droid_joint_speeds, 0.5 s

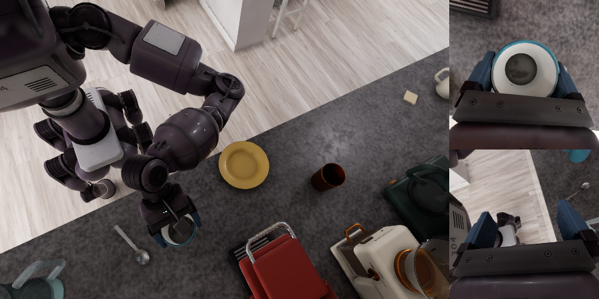R joints 79 56 -18 138 -80 71 17, 445 -46 307, 8 82 -57, 99 -13 -5, 94. L joints 67 58 -33 116 -135 93 57, 698 222 132, 64 4 -77, 4 -100 -3, 80. Torso joints 173. Camera 762 262 722, -31 23 -92, 46 88 7

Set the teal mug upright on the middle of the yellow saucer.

[0.00, 0.00, 0.00, 0.00, 0.00, 0.00, 0.00, 0.00, -0.02, 0.03, 0.02, 0.02, 0.02, -0.01, -0.01, 0.26, 0.000]
